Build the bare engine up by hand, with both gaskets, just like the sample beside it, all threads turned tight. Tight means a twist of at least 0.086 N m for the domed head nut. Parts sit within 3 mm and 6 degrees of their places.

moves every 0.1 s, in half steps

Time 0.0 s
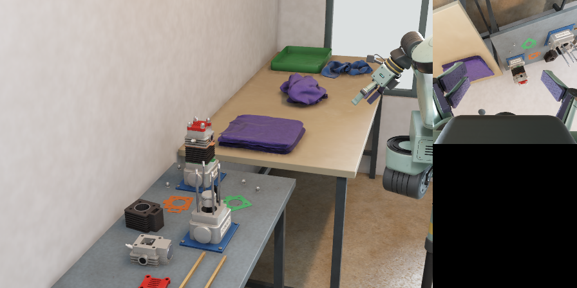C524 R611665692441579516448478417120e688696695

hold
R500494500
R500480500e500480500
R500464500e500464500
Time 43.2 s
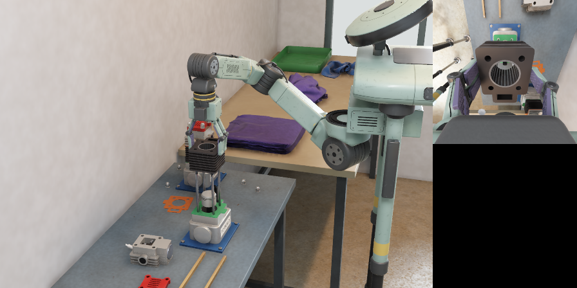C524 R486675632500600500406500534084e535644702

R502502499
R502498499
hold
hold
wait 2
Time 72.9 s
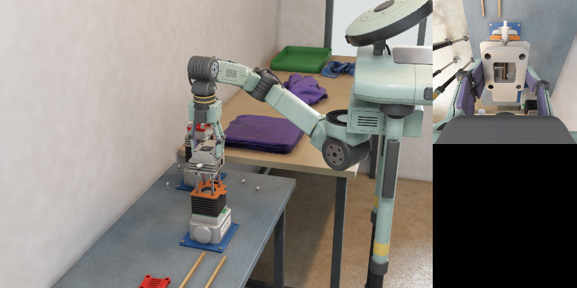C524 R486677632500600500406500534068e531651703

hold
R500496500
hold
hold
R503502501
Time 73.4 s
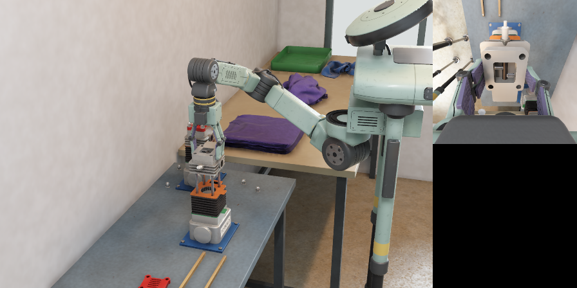C524 R486679632500600500406500534068e531652703

R503514501e505504507
R502530499501500502500e503514512
R502544499e499524513
R502552499e500526515
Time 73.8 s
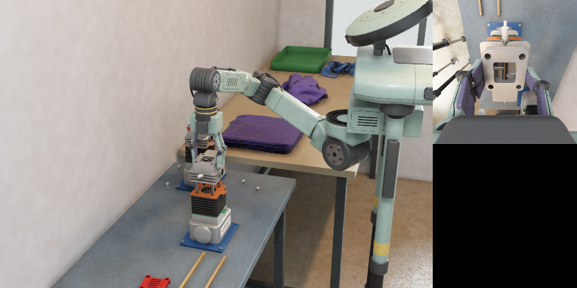C524 R486687632499600500406499534068e531655705

R501552502e502524514
R501542502e500522511
R502530499e499518509
R502514499e500508504
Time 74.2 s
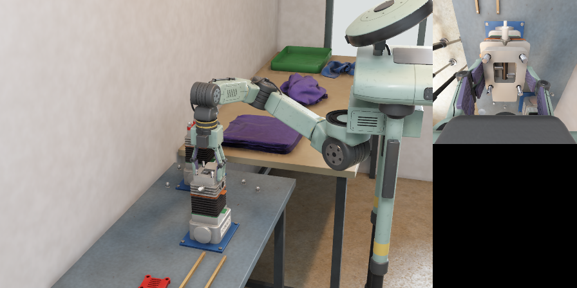C524 R486697632499600500406499534068e531660707

R502504499500498500500e502502504
Re501502502
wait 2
R500494500500500500500
hold
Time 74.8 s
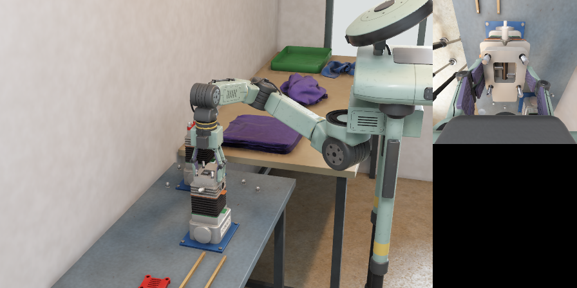C524 R486697632500600500406500533068e531661707

hold
hold
R500500500500500500518
hold
hold
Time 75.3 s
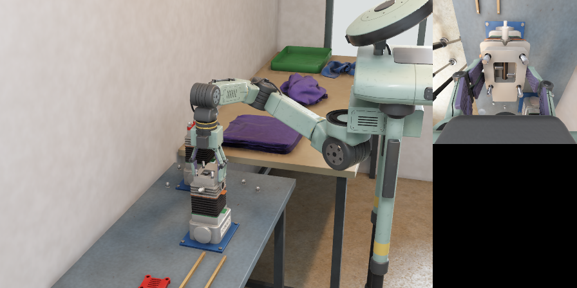C524 R486697632500600500406500533078e530661707

hold
hold
hold
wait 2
R503496501e507486501
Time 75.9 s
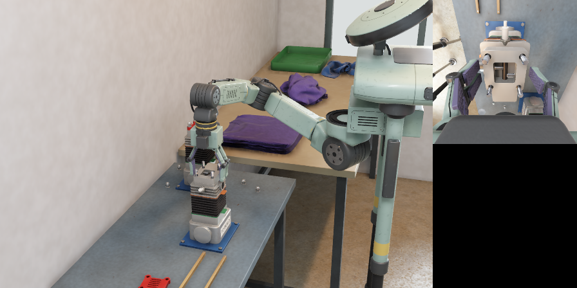C524 R486697632500600500406500533086e530661707

R503492501e512476502
R500480500e515466500
R497468497499500503500e514466496
R494456492497500508500e510470493
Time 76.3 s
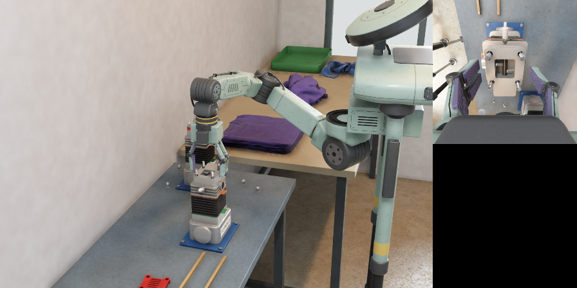C524 R486692632498600500406498533086e533655707

R491450484497500512506e505476491
R483450470495498519500e499478487
R473456457493496525500e496480485
R465472443491496530500e490486481
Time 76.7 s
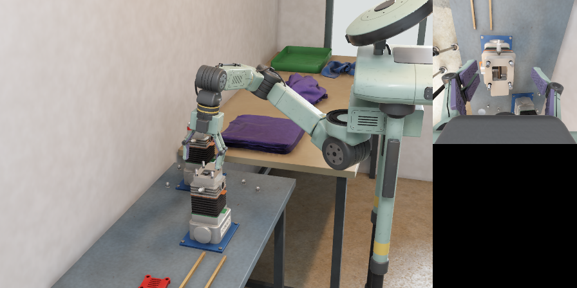C524 R482682625483599496406486532092e533650704

R458486433491498530500e483492475
R454500424490498528500e464514467
R452510418492496523500e448534459
R450522415493496514500e444530446
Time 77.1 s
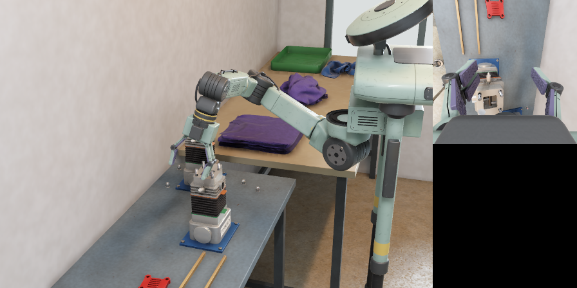C524 R472682609466594490410471531092e526652697

R450530415495496504500e449518437
R450538415498496494500e450512424
R450542413502496488500
R453548416505496481500
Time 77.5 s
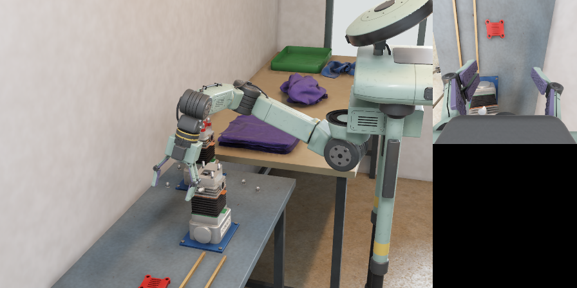C524 R462690591472595489407476529092e515655681

R456552417505496476500
R457558420507496475500
R460560426507496475500e470526384
R464558435506496478500e482516392
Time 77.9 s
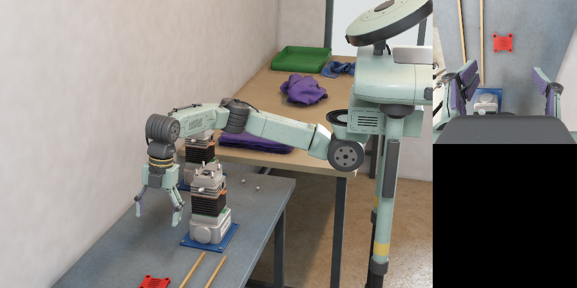C524 R453702575491599493404493525092e506661657

R472548449506498482500e492516410
R481534465503498488500
R488522477
R494512492501500497500
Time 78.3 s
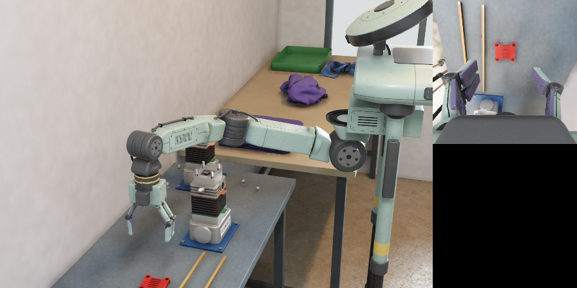C524 R449708568499600495403500524092e505664642

hold
hold
hold
R499500498e504486500
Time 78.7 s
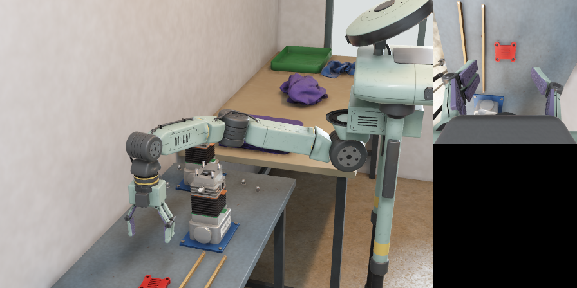C524 R449708568499600495403500524092e505664641

Re509470501
Re513458499
Re516454497
Re517456495
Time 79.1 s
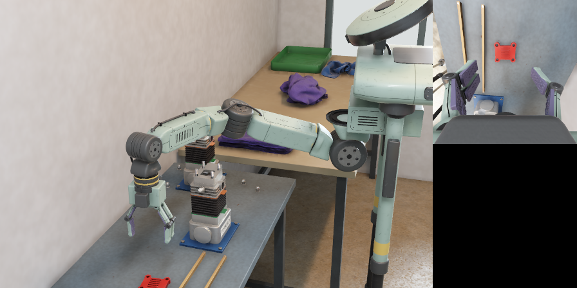C524 R449708568499600495403500524092e507657640

Re519454490
Re520456487
Re520460485
Re517470488
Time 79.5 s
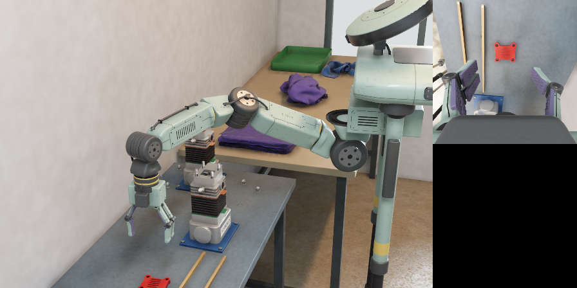C524 R449708568499600495403500524092e511648638

hold
hold
hold
R500510500
R500522500e491516510
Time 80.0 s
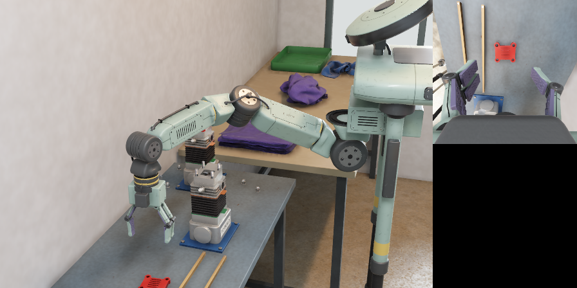C524 R449709568499600495403500524092e512646637

R500544500e483534516
R499562503e476548521
R500582500e473566523
R500588500e479556518
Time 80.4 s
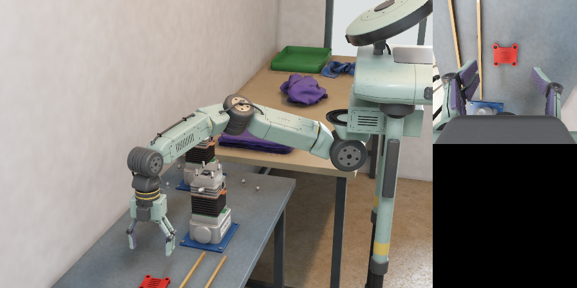C524 R449721568499600495403500524092e507656641

R502588499
R500570500
R498550501
R500532500
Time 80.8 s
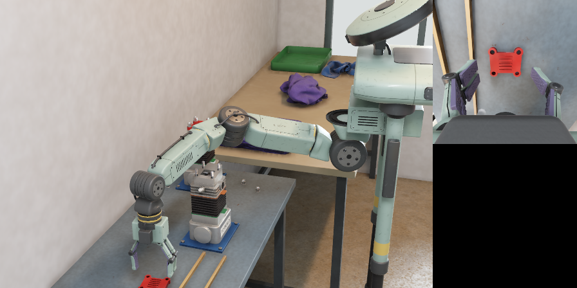C524 R449736568499600495403500524092e505664642

R500514500
hold
hold
hold
R500506500
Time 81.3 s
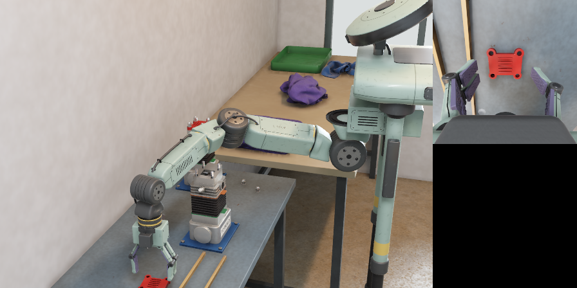C524 R449738568499600495403500524092e504665642

R500514500
R500524500
R500528500
R501530502e497510499
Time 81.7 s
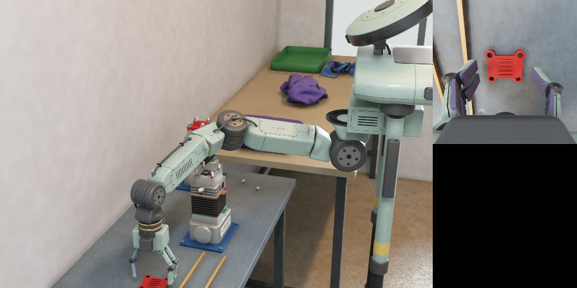C524 R449742568499600495403500524092e504667642

R501528502e499506498
R500520500
R500512500
R499506498
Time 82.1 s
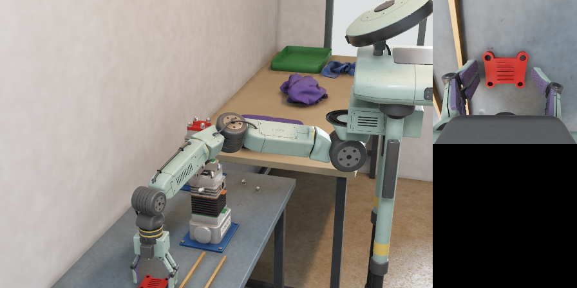C524 R449747568499600495403500524092e504669642

hold
R500500500
R500500500500500500468
hold
R500500500
hold
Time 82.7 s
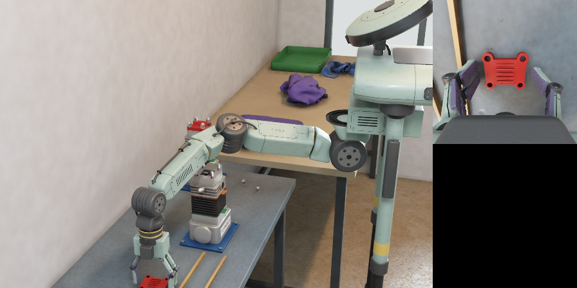C524 R449747568499600495403500524092e503669642

hold
hold
hold
hold
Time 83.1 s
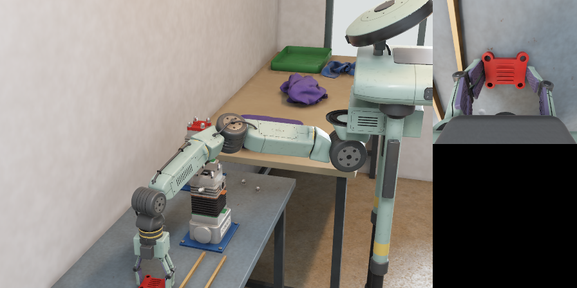C524 R449747568499600495403500524071e503669642

hold
hold
hold
hold
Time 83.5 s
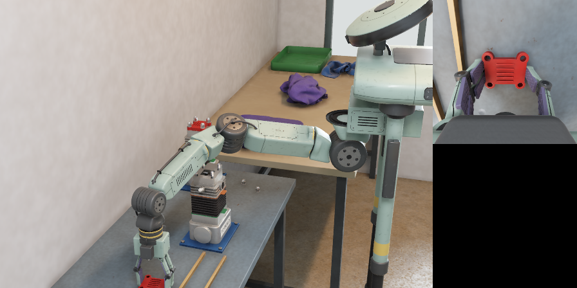C524 R449747568499600495403500524071e503669642

R500494500
R501484502500496500500
R506466508500490500500
R509448516500482500500
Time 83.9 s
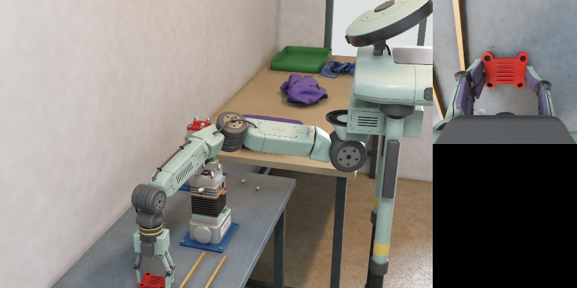C524 R449744569499600495402500521071e504667643

R513426525500474500500e510454528
R517410530500466500500
R523398538502458499500e514456544
R528398545502454499500e509478553
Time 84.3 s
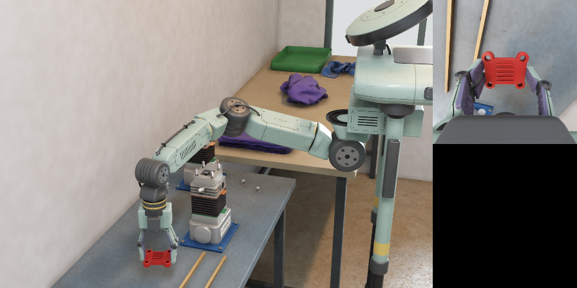C524 R453726575500600495400499497071e506658651

R528400549502454499500e509488557
R530402555502454499500e513482555
R531404558502454499500e520470552
R535410561501454497500e527464554
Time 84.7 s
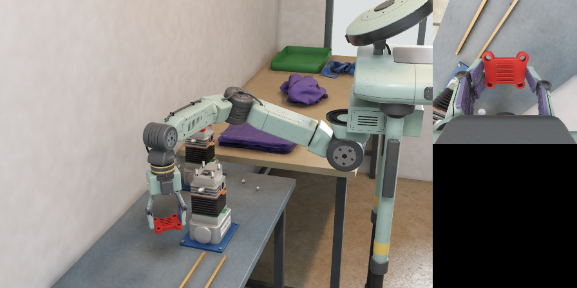C524 R459706586500600496406499465071e509653663

R540414568501454497500
R542420573501454497500
R545430579501454497500e535476568
R548440586501454497500e540480572
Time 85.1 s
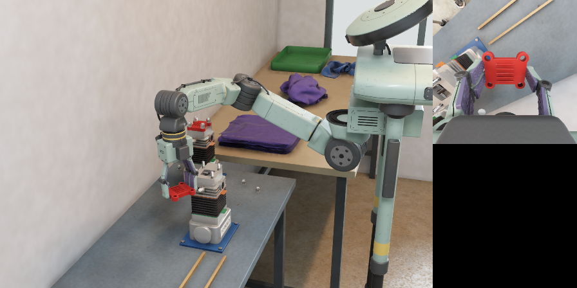C524 R468689601502600497423500436071e516647676

R552454591499454498500e542490578
R552468591499454498500e543502580
R553484593501456497500e544512581
R550498585501460497500e539522575
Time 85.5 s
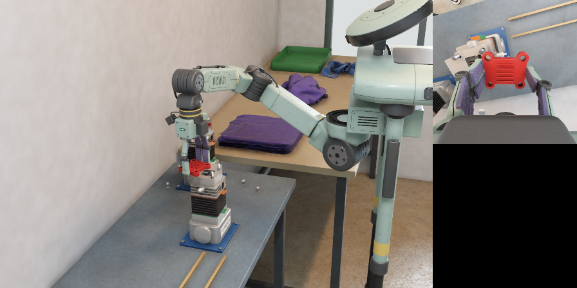C524 R479682620503600497448499415071e526647693

R541510570500466496500e533524562
R530514555498474496500e533510547
R519514533501486497500e525502528
R509510516502494499500e513502514
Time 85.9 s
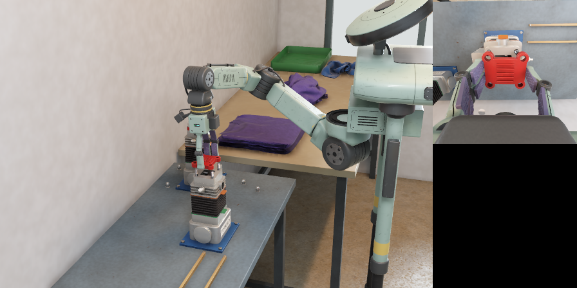C524 R486684631505600498465500406071e533649703

R502504504500496500500
hold
R501500502
hold
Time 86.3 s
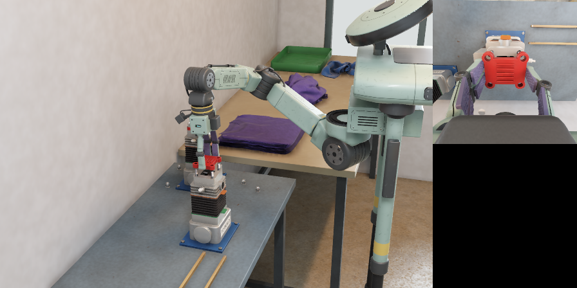C524 R486685632505600498467500406071e533650704

R500500500
R499502498500502500500
R501504497
R502508499
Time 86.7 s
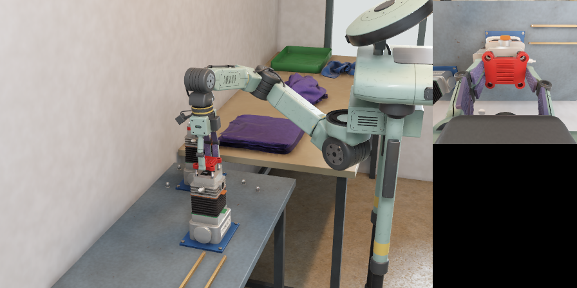C524 R486686632505600498466500406071e533650704

R500510500
R500512500
R500512500
hold
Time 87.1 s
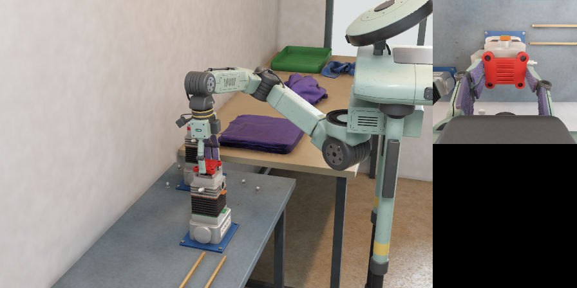C524 R486688632505600498466500406071e533652705

hold
hold
R500504500
R500510500502500499500
R500516500
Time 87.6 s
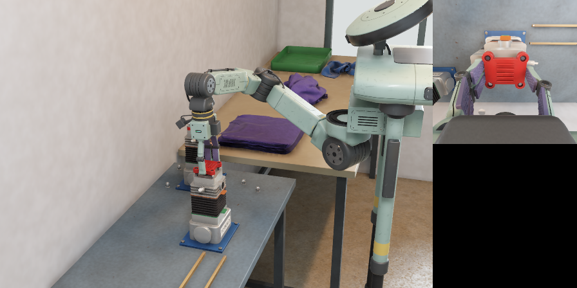C524 R486689632505600499466500406071e532652705

R502516499e502502504
R500514500e503500503
R500506500
R500502500
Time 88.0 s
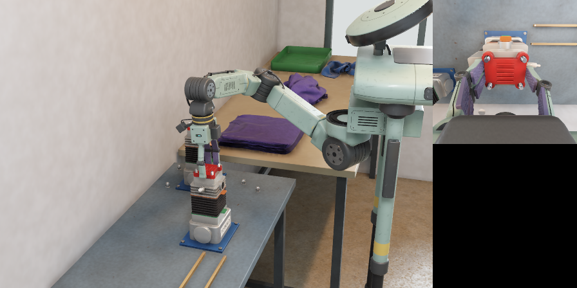C524 R486692632505600499466501406071e533653705

hold
hold
R500502500500500500515
hold
hold
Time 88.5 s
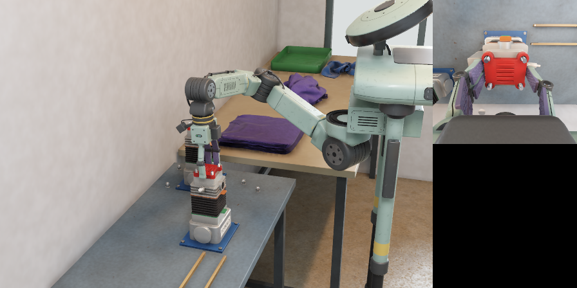C524 R486692632505600499466500406077e533653705

hold
hold
hold
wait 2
R500494500
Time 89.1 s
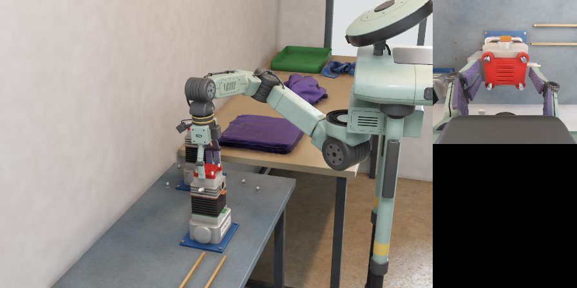C524 R486692632505600499466501406086e533653705

R500488500
R497476503502502504500
R494470511501508508500
R487468525502516514500
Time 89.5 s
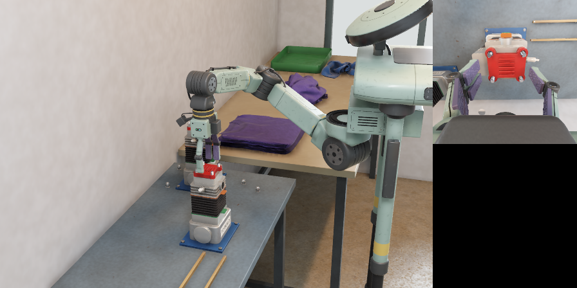C524 R485687633501600499462500408086e534651705

R480474539502524519460
R470488552500532526460e550484535
R462504564499538533460e561492546
R460522574496540537460
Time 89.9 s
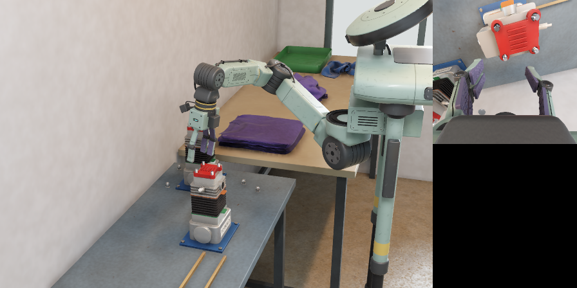C524 R479686645481598502442490419069e543648712

R461534576493540535463e550544557
R459542576493540529500e535564552
R458546575492540523500
R458554579492540517500
